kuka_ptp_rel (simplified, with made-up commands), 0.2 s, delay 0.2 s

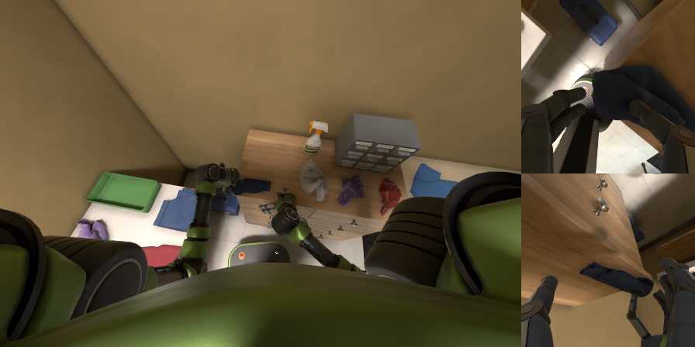R joints -43 -31 127 -47 -75 -68, 354 -88 238, 44 29 -85, -60 80 -3, 126, tips 0 -75 145, 12 74 146, -12 74 147. L joints -9 -7 109 35 -78 123, 442 99 206, 1 -3 -100, 41 -91 3, 55, tips 0 36 145, 12 -36 146, -12 -36 147. Torso joints 728. Base. Camera 95 -5 1015, 46 -4 -89, -8 -100 0

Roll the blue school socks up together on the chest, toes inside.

R: PTP_REL {A1 -0.06, A2 -0.01, A3 0.01, A4 -0.03, A5 -0.05, A6 0.04}
L: PTP_REL {A1 -3.18, A2 2.03, A3 -1.61, A4 -1.81, A5 -2.68, A6 -1.27}
L: GRIP(55.8)
